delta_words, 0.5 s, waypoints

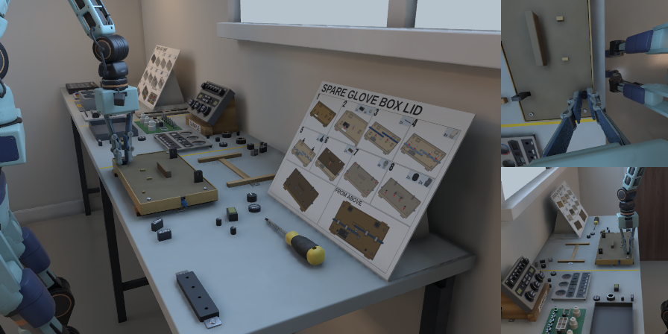R -350 361 1137, 0 100 0, -80 0 -60, 14. Base. Camera 422, 0 33 94, 100 1 0

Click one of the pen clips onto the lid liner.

R up 2 open 10 B500500500
